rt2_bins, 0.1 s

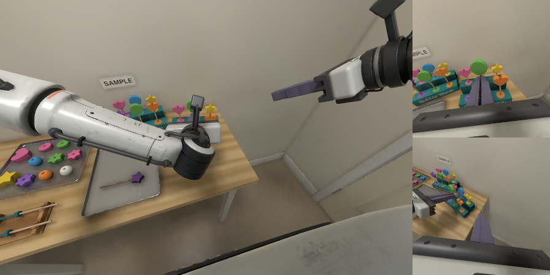R 428 -293 239, 71 28 -65, 37 -93 0, 0. L 522 -76 132, 90 -16 -41, -18 -98 0, 3. Base. Camera 146 -20 446, 65 -17 -74, -25 -97 0

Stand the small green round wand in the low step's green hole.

0 128 128 128 128 128 128 254 128 128 127 127 126 135 255 128 128 128
